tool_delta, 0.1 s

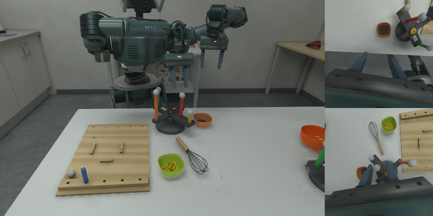R 74 287 721, 10 91 -40, -98 1 -21, 36. L 217 244 849, 0 100 0, -99 0 13, 64. Base. Camera 1265, 1 48 88, 100 -1 0

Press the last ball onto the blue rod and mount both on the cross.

R519539491497500503500 L500500500 B500500500
